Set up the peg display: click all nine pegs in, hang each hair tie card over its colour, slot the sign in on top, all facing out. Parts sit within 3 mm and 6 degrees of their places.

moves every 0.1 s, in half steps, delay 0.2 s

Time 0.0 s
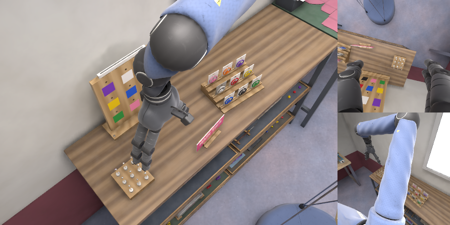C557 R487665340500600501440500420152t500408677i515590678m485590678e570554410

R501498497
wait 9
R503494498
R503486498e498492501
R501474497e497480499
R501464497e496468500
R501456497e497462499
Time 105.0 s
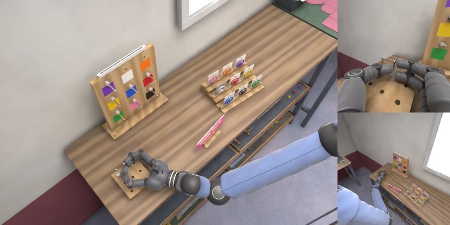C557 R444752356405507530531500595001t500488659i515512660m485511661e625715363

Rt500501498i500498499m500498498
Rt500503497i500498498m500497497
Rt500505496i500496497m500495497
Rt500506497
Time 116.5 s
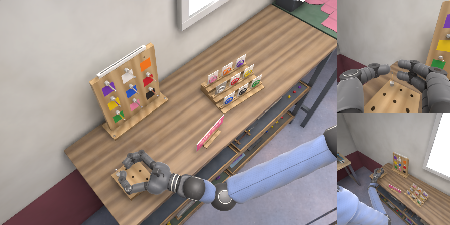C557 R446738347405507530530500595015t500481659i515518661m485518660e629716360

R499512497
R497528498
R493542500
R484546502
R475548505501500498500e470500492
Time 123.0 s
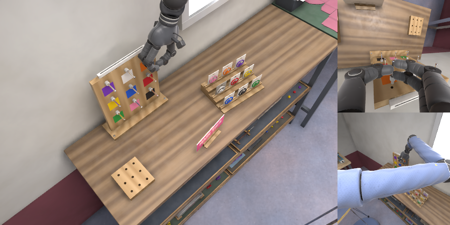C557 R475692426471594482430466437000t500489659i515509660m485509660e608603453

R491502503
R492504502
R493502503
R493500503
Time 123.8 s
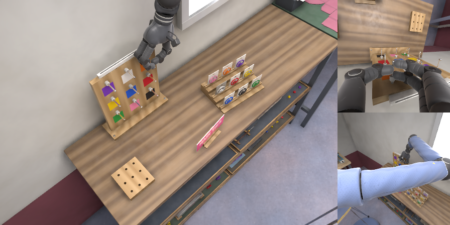C557 R472693429471594482430466437000t500489659i515509661m485508660e605603452

R487494515
R484494516
R487496513m500491494
hold
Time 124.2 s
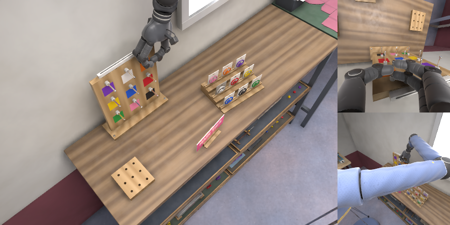C557 R471693430471594482430467437000t500489659i515509660m485508660e603603452

hold
R495494504
R502492497e512492503
R505492496
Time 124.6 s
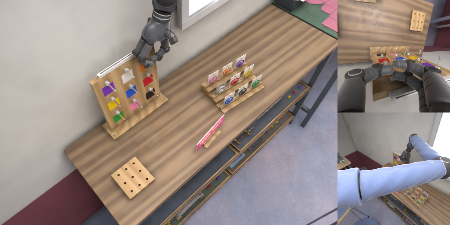C557 R471693430471594482430467437000t500489659i515509660m485508660e603603451

R503492495
R503492495
hold
hold
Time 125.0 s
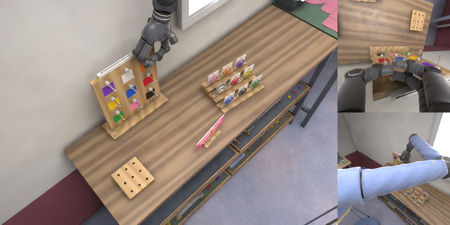C557 R471693430471594482430466437000t500489659i515509660m485508660e604602452

R502494497t500509495i500492496m500493496
R501494498t500503499i500497499m500498499
R502494497t500499500i500501500m500501500
R503492495t500497500i500502500m500502500
R508484496t500496499i500504500m500504500
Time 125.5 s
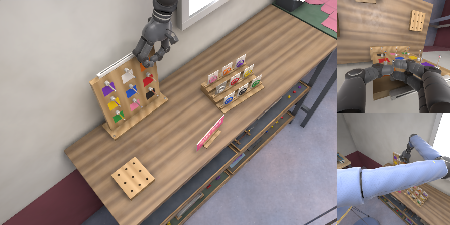C557 R471692430471594482430466437000t500488659i515509661m485509661e604602452

R514472493t500494500i500507500m500507500
R532462471t500495500i500507500m500508500
R546458446
R546464435
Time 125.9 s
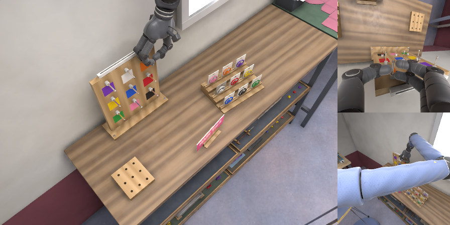C557 R474688428471594482430466437010t500482659i515515660m485515661e607600453

R540472437
R526482450
R517488468
R507494483
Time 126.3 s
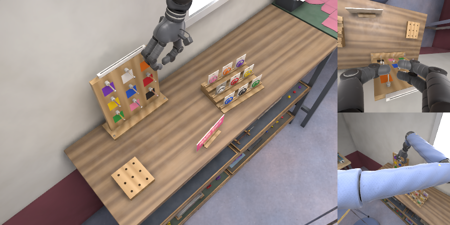C557 R483682417470594483430466437014t500481659i515518661m485518661e613599454

hold
hold
hold
hold
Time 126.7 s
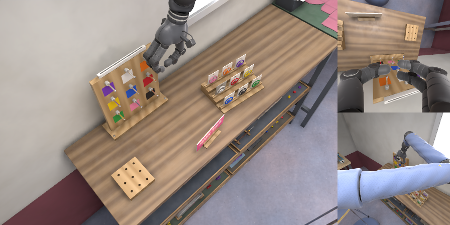C557 R483681415471594482430466437014t500481659i515518661m485518661e614599454

hold
hold
R501496496
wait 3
Rt500497502i500503502m500502502
Rt500483513i500518513m500517513
Rt500456521i500544520m500544520
Rt500439515i500559515m500559515
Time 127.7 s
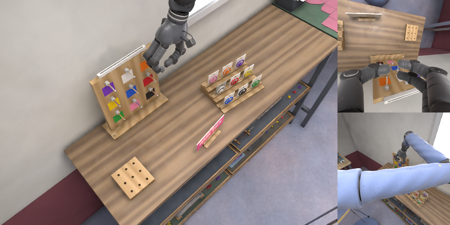C557 R483681415471594482430466437024t500476664i515523665m485523665e613599454

Rt500450505i500552504m500552504
Rt500472497m500530497
Rt500487497i500513497m500513497
Rt500494498
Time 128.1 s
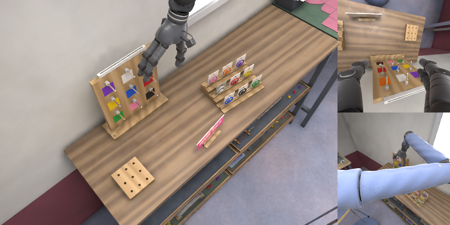C557 R483681415471594482430466437149t500414679i515586680m485586680e613599454

hold
R502500497499502502500t500508499i500493499m500492499
R507502497496504502500t500512500i500489500m500489500e518502502
R518508498493510503500t500511499i500489499m500490499
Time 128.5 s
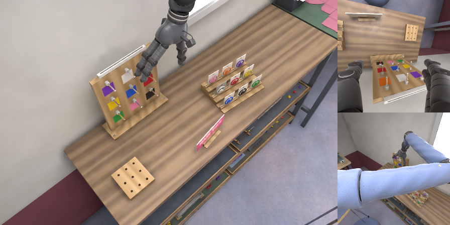C557 R483681415470594482430466438152t500411677i515588679m485587679e614599454

R528510497491518506500t500509500i500489500m500489500
R539518495486526510500t500507500i500489500m500489500
R549522495480534515500t500506500i500488500m500489500
R560528492474542517500t500505500i500489500m500489500
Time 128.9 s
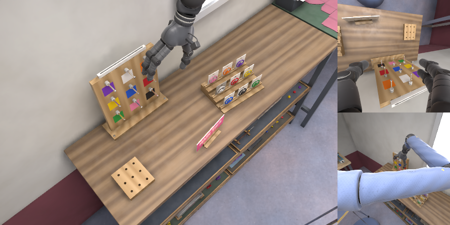C557 R489684415465591480424459449125t500425677i515572678m485572678e625602455

R568530493471548519500t500506500i500489500m500489500
R569532491468552522500t500507500i500488500m500489500
R570536492467554524500t500508500i500488500m500489500
R569534491467554524500t500509500i500488500m500489500e650506466
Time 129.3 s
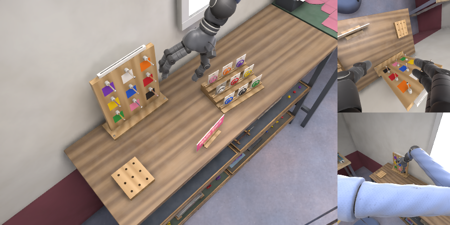C557 R501691414446581478419443486104t500432677i515558678m485559678e654610453

R569536491467554524500t500509500i500488500m500488500e636496463
R566536491467556524500t500509500i500489500m500488500
R563538492467556524500t500509500i500495500m500495500
R562538494467556524500t500509500i500496500m500495500
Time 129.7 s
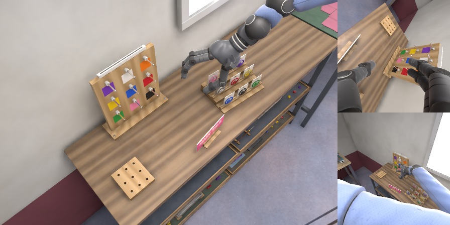C557 R515698412427567486432433531079t500443677i515544678m485545678e681610446

R562538494467556524500t500511500i500498500
R559538494469556525500t500501500i500497500
R559540494469556525500t500507499i500493499m500492499
R557542495468556522500t500501500i500499500m500499500
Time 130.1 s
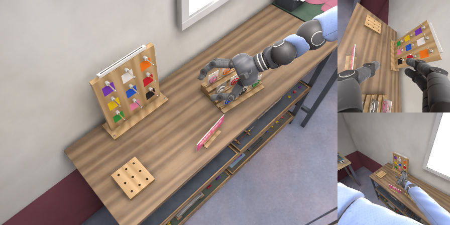C557 R527706412415553503463437569064t500454677i515540678m485540678e695612439

R554542495468556522500t500510499i500495499m500495499
R551542496470556523500t500503500i500503500m500503500e499568480
R550544497470558523500t500501500m500503500e493580478
R548544501468558522500e487590472
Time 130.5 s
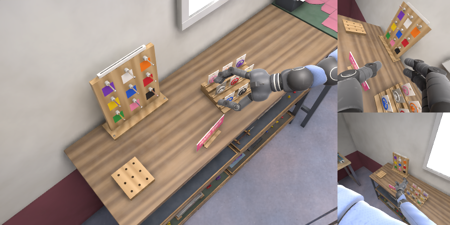C557 R539715413414544526503454589054t500460676i515536678m485536678e698622435

R546544500468558522500e485598466
R545546501468558522500e481602461
R541548504469558520500e477606456
R534548506472556520500e475602454
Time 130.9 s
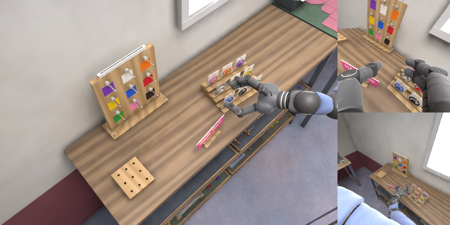C557 R549724414423540549545480587059t500458677i515539678m485540678e695640429

R526544508472552520500e477594451
R519540511474548517500e490588443
R514536512478542514500e506584434
R508530510483534510500e513572434
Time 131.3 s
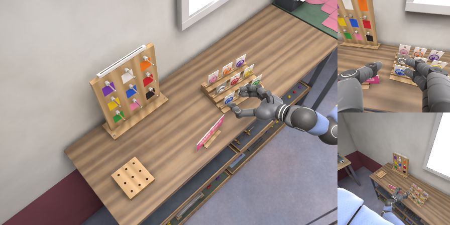C557 R555734417438543566574504567059t500458677i515540678m485540678e692659419

R502526511487526508500e510558442
R498518511491518506500e507540457
R496512507495512504500e506526470
R495506504e505514482
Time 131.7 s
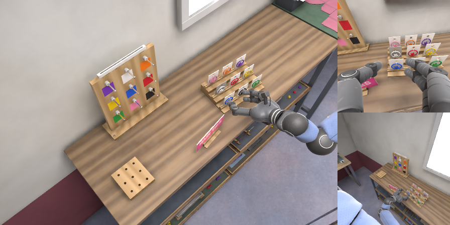C557 R557740420448547572585516551059t500458677i515540678m485540678e694671407

R497500501499502502500
hold
hold
hold
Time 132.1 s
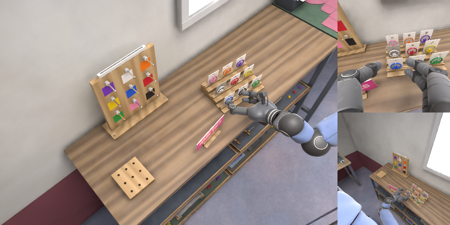C557 R556741421450547572586518548059t500458677i515540678m485540678e694673405

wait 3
R498510503
R493524510
R487532520501500498500
R482530527
